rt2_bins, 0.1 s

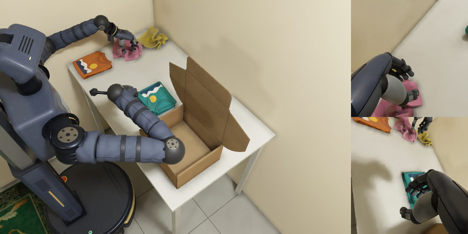R 359 -21 931, 0 0 -100, 66 75 0, 35, tips 15 22 124, 21 72 126, 4 72 125, -13 73 122, -28 75 109. L 571 327 894, 3 -1 -100, -96 26 -3, 30, tips 15 -25 124, 21 -69 126, 4 -70 125, -13 -70 122, -28 -72 109. Base. Camera 79 -804 1933, 34 48 -81, 81 -58 0

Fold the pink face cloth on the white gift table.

0 128 128 128 128 128 128 163 128 128 128 128 128 128 128 128 128 128 128 128 128 128 128 128 133 123 128 128 136 177 128 128 128 128 128 128 128 128 128 128 128 128 128 128 128 128 128 128
